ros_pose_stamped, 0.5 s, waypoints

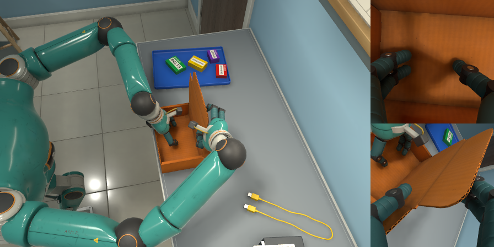R 647 -64 208, -1 80 -60, 54 51 67, 56, tips 0 -37 145, 12 36 146, -12 36 146. L 566 33 22, 38 6 -92, 2 -100 -6, 56, tips 0 37 145, 12 -36 147, -12 -37 146. Base. Camera 466 -568 991, 13 54 -83, 98 -21 1
right_pose: {position: {x: 0.6474, y: -0.0637, z: 0.2081}, orientation: {x: -0.250, y: -0.860, z: -0.426, w: 0.130}}
right_gripper: {position: 0.0559}
right_thumb: {thumb_x: 0.0000, thumb_y: -0.0371, thumb_z: 0.1450}
right_index: {index_x: 0.0115, index_y: 0.0362, index_z: 0.1464}
right_middle: {middle_x: -0.0115, middle_y: 0.0357, middle_z: 0.1464}
left_pose: {position: {x: 0.5660, y: 0.0332, z: 0.0220}, orientation: {x: -0.980, y: -0.006, z: -0.195, w: 0.031}}
left_gripper: {position: 0.0560}
left_thumb: {thumb_x: 0.0000, thumb_y: 0.0368, thumb_z: 0.1453}
left_index: {index_x: 0.0115, index_y: -0.0357, index_z: 0.1467}
left_middle: {middle_x: -0.0115, middle_y: -0.0370, middle_z: 0.1463}
base: {forward: 0.0000, left: 0.0000, turn_left: 0.000}

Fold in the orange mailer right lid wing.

right_pose: {position: {x: 0.6365, y: -0.0656, z: 0.2052}, orientation: {x: -0.133, y: -0.862, z: -0.490, w: 0.010}}
right_thumb: {thumb_x: 0.0000, thumb_y: -0.0370, thumb_z: 0.1450}
right_middle: {middle_x: -0.0115, middle_y: 0.0357, middle_z: 0.1465}
left_pose: {position: {x: 0.5659, y: 0.0335, z: 0.0103}, orientation: {x: -0.981, y: -0.006, z: -0.190, w: 0.032}}
left_gripper: {position: 0.0533}
left_thumb: {thumb_x: 0.0000, thumb_y: 0.0375, thumb_z: 0.1463}
left_index: {index_x: 0.0115, index_y: -0.0362, index_z: 0.1467}
left_middle: {middle_x: -0.0115, middle_y: -0.0290, middle_z: 0.1473}
base: {forward: 0.0000, left: -0.0001, turn_left: 0.000}
